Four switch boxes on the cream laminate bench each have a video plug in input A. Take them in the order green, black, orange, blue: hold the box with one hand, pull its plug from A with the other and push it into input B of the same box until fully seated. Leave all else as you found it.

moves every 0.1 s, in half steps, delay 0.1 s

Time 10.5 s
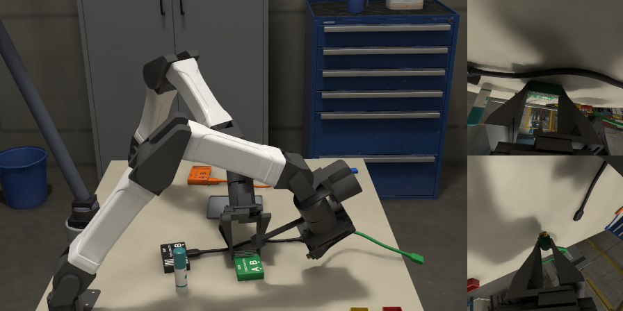C524 R540680530535581548466463587021 L502689538508576436599503515055

R400530500485500564500 L459608597547482526500
R445528516489498537500 L482568555527486515500
R468534524495498517500 L496534524511492506500
R482526519 L500528520510494504500
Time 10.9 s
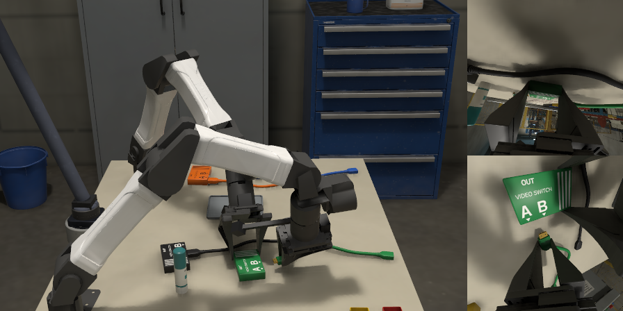C524 R523685531504591541479460589021 L504688537512575435598502521055

R493514510 L499528518510494504500
hold
hold
R484504496499504504500 L492534523511496506500
R470504493497506506500 L483538526514500506500
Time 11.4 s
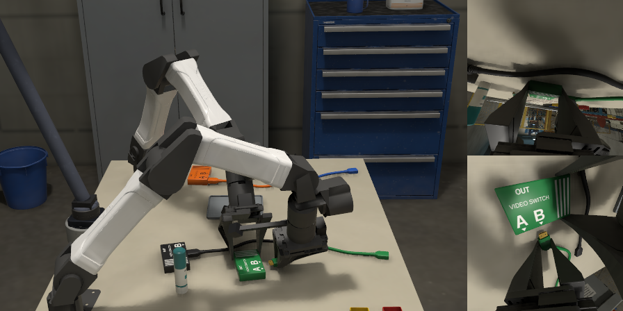C524 R522687532503591541479460589021 L504688537512575435598503521055

R466502495497504506500 L486540528
R476502493499502504500
R479504496497500506500 L493538530514494506500
R470508493496500510500 L499538530514492503500
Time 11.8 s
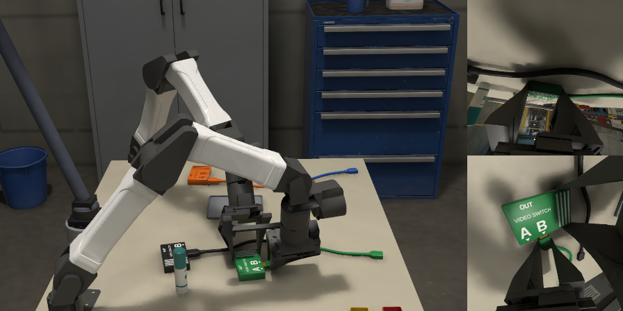C524 R518688531503591541482461590021 L503688537512575435598502520055

R472510492
hold
R473510490
R473510490494500514500
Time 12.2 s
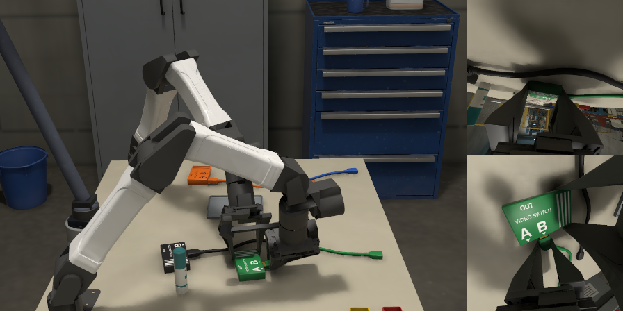C524 R517688531503591540482461590021 L504688537512575435598502520055

hold
R474508492
L495542534517494505500
R469506486494502514500 L481574565531490511500
R457504481495502517500 L467608599547488518500
R430504480493500530500 L463632635562482522500
R397504477489500545500 L465654667575476523500
R336498473484498574500 L487664697586466515500
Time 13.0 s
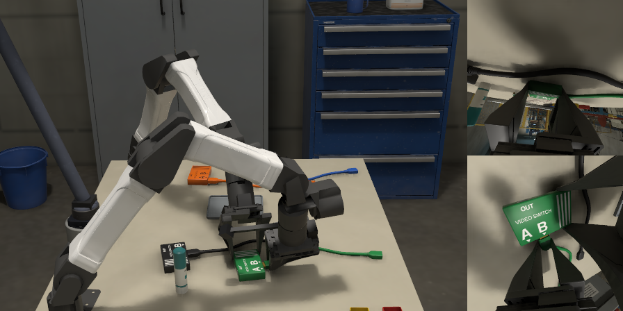C524 R517688531503591541483460590021 L504689538512576436598502521055

R279490466478496602500 L511672723596456507500
R258476462476492616500 L527668727598452503500
R251466460474492623500 L536664732598448500500
R246470459474496618500 L538666733598448500500
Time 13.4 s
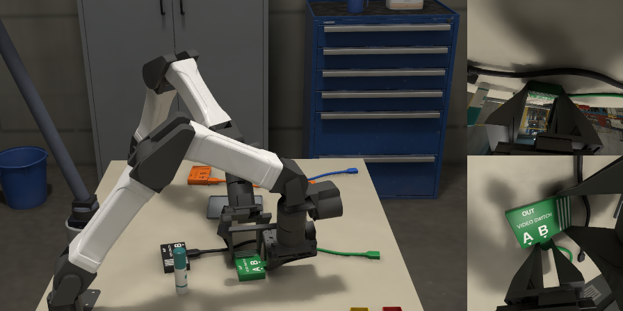C524 R514688531499591540484460590021 L504689539513576437598501522055

R238476456474502615500
R232466456473500622500 L544664736598446498500
R236462458475494629500 L544660730596446496500
R302482468480492598500 L518648691582460505500
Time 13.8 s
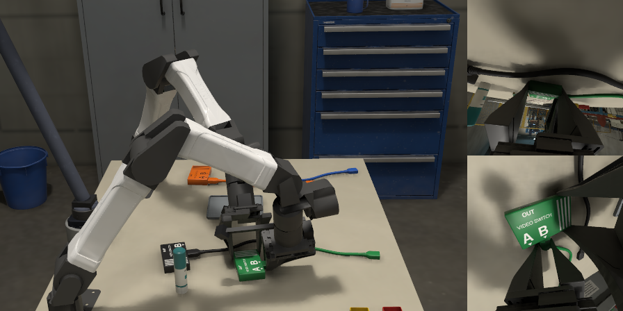C524 R514688531503591541484460590021 L505689539514576437597501522055

R380502480485496558500 L487632644567476515500
R465502490493498516500 L453614602553490523500
R534496497500500486500 L431590562536504529500
R527498498500498489500 L455554532520504517500
R503502500499498499500 L487522510507500504500
R499500499499498501500 L497516509506498503500
R500502494 L492516506506500503500
hold
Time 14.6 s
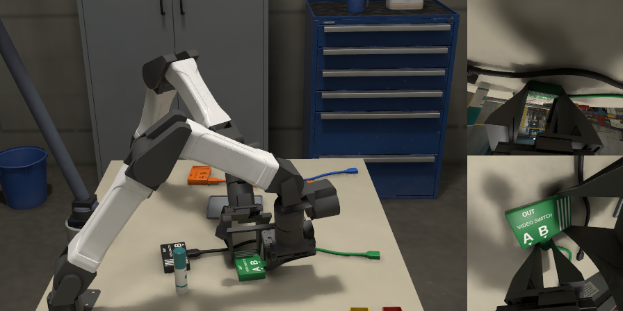C524 R516688531505591541483460590021 L504688537512575435598502521055

hold
R499502499499498501515 L494518509506500503520
hold
hold
hold
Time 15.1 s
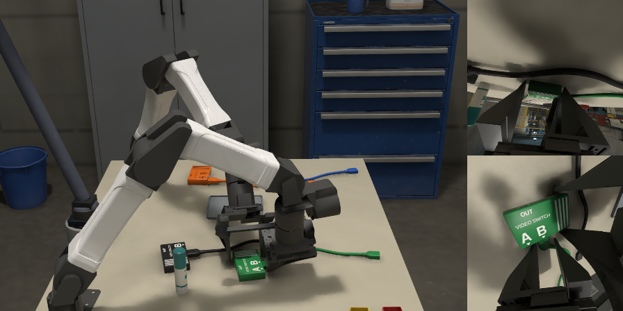C524 R516688531504590542483459590036 L504688537512575435598502520074

R499502493 L494504511506498503500
R500496492 L496482518
R497478483496496499500 L485456533506488511500
R490452476497492497500 L475424548505470524500
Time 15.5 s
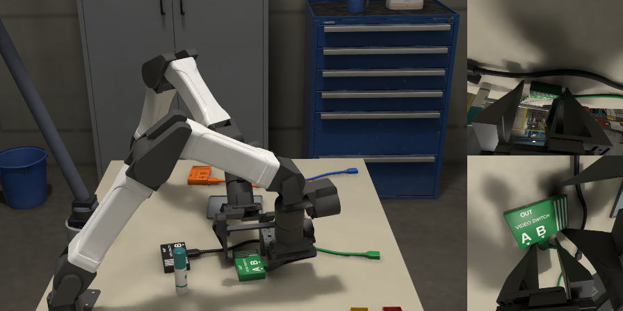C524 R516687531504591542483459590036 L503686539511577437598503522075

R480428469499486493539 L465416556500452534461
R469416469501478487500 L454432550500440540500
R452412472504468482500 L445458542502434544500
R432416478508456477500 L442478536505432547500
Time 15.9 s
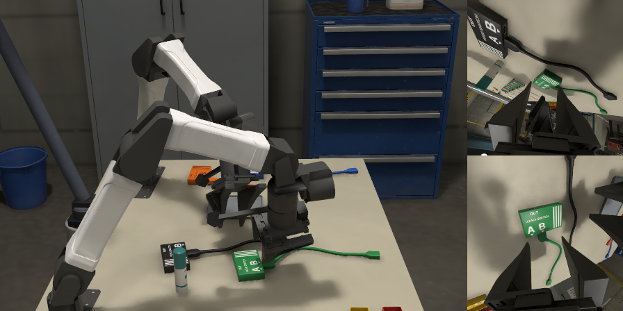C524 R511674526504590543470460587070 L495673549513580442582525552038

R411422485511446474500 L442488527506430545500
R394430494512438470500 L445492516506430542500
R387444501514434466500 L452494506503434537500
R384462513514430463500 L460496500503438531500
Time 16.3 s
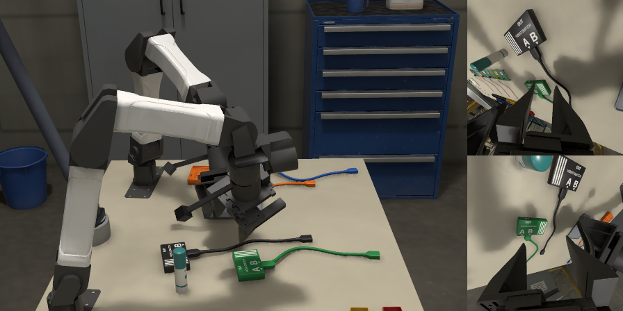C524 R494659524504586550433465566075 L484671553513586451539541582036

R386482517515430462500 L466502495503444528500
R388500520515432462500 L472506489502450524500
R394514525515434459500 L477510483503454520500
R406526534517438460500 L480514478503460517500
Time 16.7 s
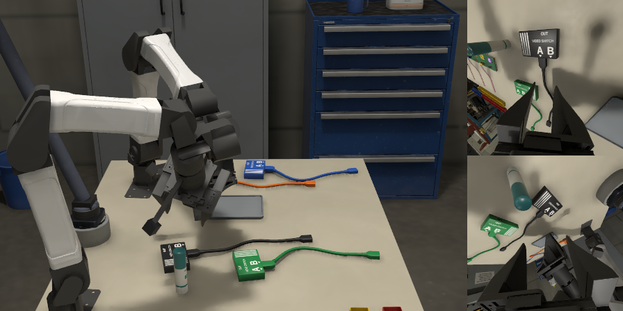C524 R472656527500580560404482523075 L478671551514589457498544590036

R427532538514452469500 L484518476502470513500
R452530540508470480500 L490520476501482507500
R476520533506484489500 L493514482
R489510517 L496508490
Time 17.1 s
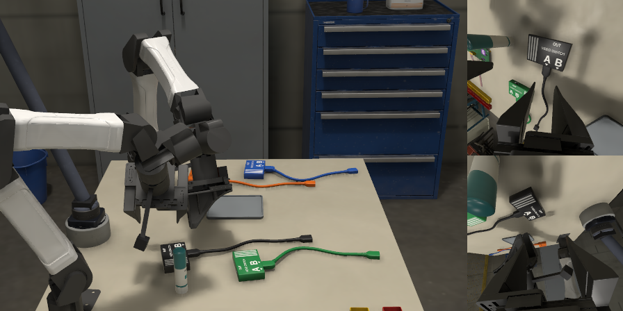C524 R460661535497576565400500494075 L475674547515590460479542588036

L500502494
hold
hold
L501518484497498500500
L501538476494498500500
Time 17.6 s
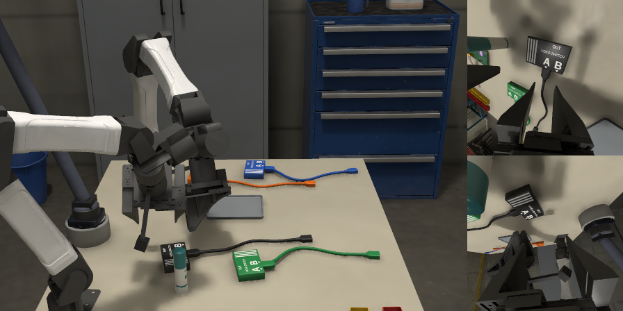C524 R459662536496575566400502493075 L475675546515591461479542588036

L500548475496498501500
L500544480497498503497
L500536483
L498532487500500500500
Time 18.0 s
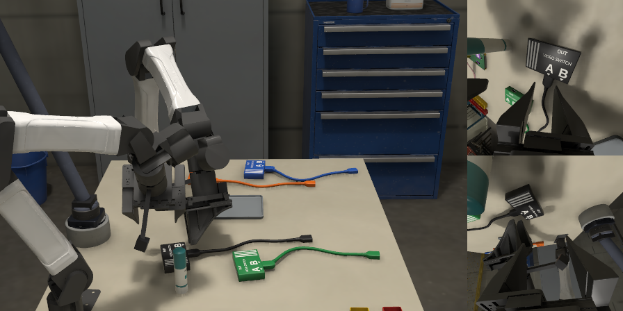C524 R459662536496575566400502493075 L475682542515590458477544587033

L496532496503500500500
L496534504506500503500
L494532511509500503500
L493530513511500503467
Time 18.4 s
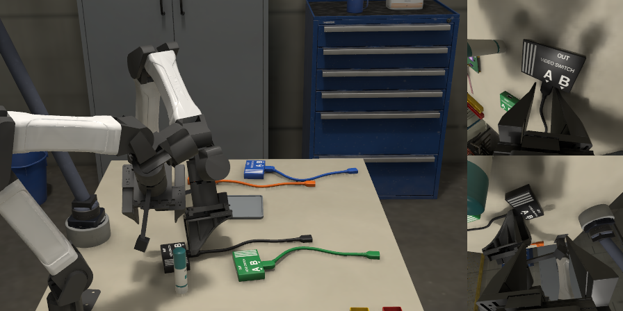C524 R459662536496575566400502493075 L475687541514590459477544587032

R499504501 L494532514
R500510503 L494524511
R501516504 L493508507501504501500
R503522506 L493494507496506499500
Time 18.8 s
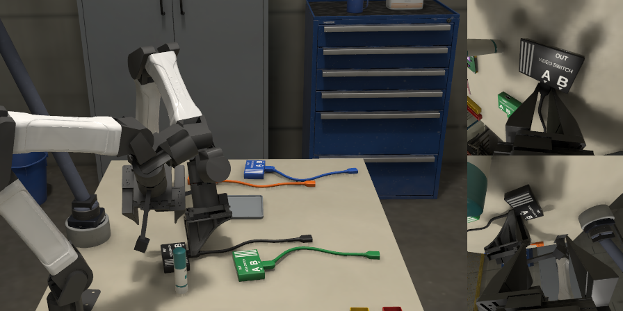C524 R459663536496575566400502492075 L475687541514590460477543587020

R502532510 L482492519496510499500
R502540513 L472496534499514501500
R502542513 L468496539499516501500
R502542513 L469496537499516501500
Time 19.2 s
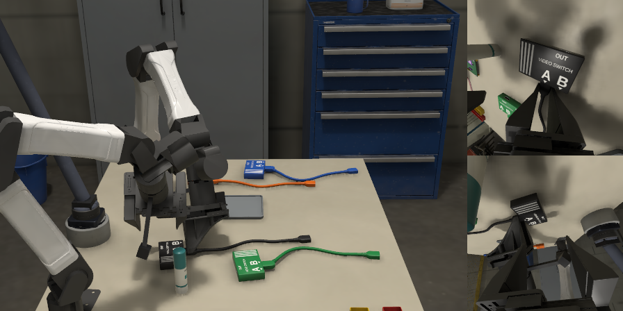C524 R459668538497575566400502492075 L473687544513589457482544588020

R500542514 L475496531499512501500
R500542514 L483496523499508501500
R500538511 L490500516500504500500
R500532508 L496504510
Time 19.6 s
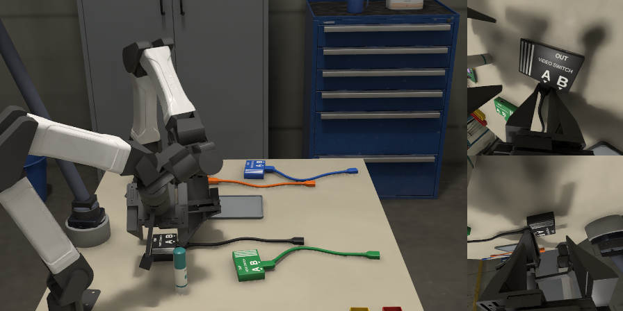C524 R459676541497575566400502492075 L469687550510590457489544589020

R500524508 L499504507501500501500
R500520506
R500512503
R500506500497500500500
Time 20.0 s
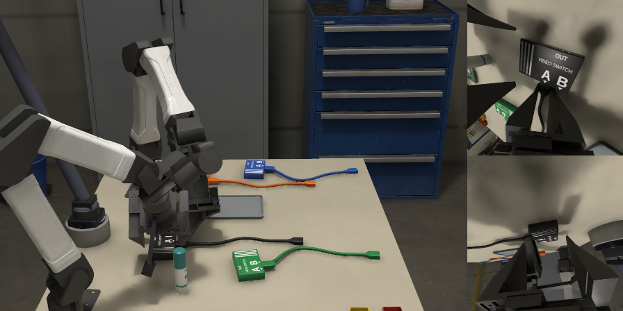C524 R460681543497575566400502492075 L469687551510590457490544589020

R500504500
hold
R500502500
R500512500499502501500
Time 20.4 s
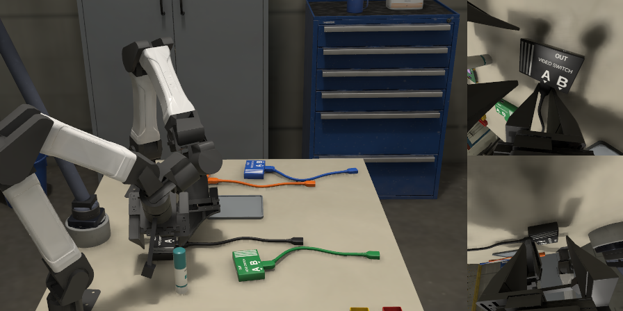C524 R459681543496575566400502492075 L469687551510589456490544589020

R499524499499504501500
R497530497
R496530499497502500500
R497530497
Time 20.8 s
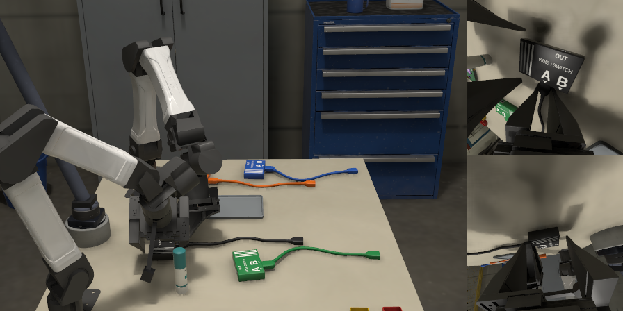C524 R459685542497576565400501494075 L469687551510589456490544589020

R496528496496500501500
R497520494
R499510496497502503500
R499512496497500503460
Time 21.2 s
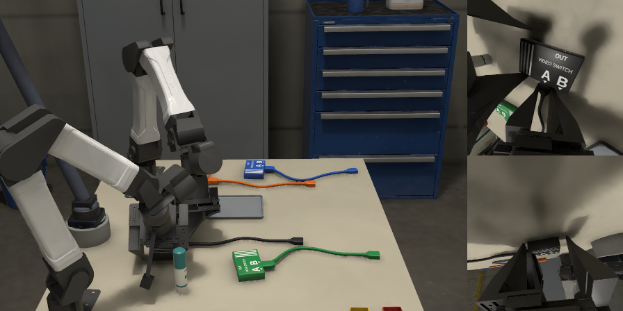C524 R459688542497576565400501494074 L469687551510589456490544589020

R497512497497500500460
R493510496497500503460
R493510493496502504490
R491510494497502506490
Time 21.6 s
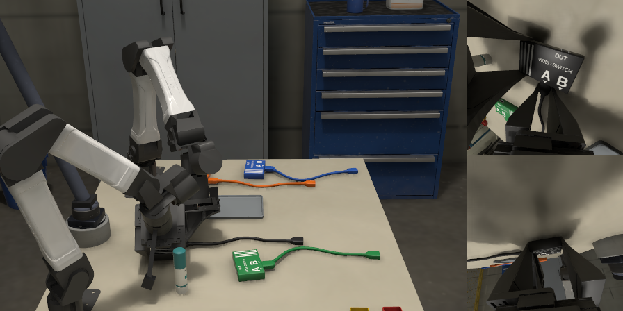C524 R460689542498576565400502494055 L469687551510590457490544589020

R491510494497502506490
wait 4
R479522479490500510500 L506502503503498497500
R464534465485500516500 L516500498503496494500
R446546450476500524500 L530492493497494492500
R417556433468498536500 L552478484493488482500
R353562412464490563500 L641448479484464451500
R305562393458484582500 L727416476478442420500
R297562390458484585500 L743410478478438414500
R295560395457484587500 L733410479476440418500
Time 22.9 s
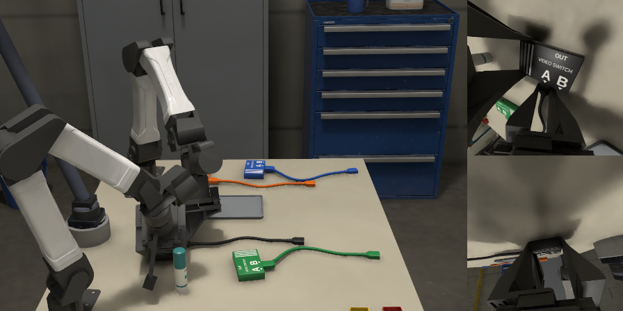C524 R459689541496576564400501493055 L472687550515589457489545589020

R297560393 L727408479477440421500
hold
hold
R358548417463500564500 L499478499493502496500
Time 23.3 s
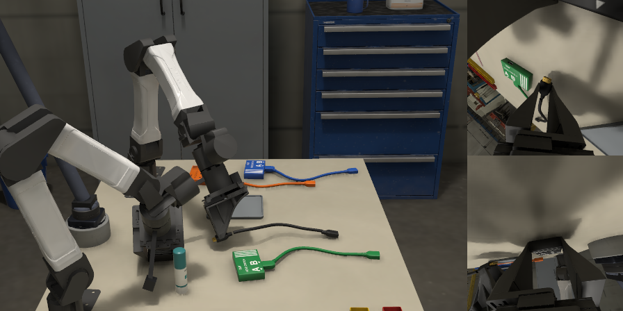C524 R456689541491576564401500487055 L496680550546579459483553583020

R400536436471506547500 L438504518500520520500
R436530451476508533500 L410520526506528534500
R469522469483510517500 L413530529509528537500
R497514483489512506500 L415530526507526535500
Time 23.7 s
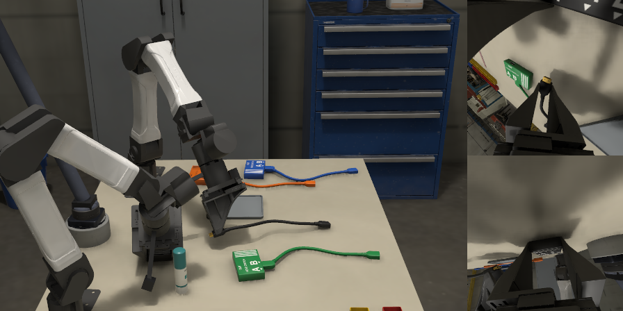C524 R457689541493576565401500489055 L487681552534583456486551585020

R514508491494512497500 L424528523506524531500
R516508496496508496500 L454520516504514518500
hold
hold
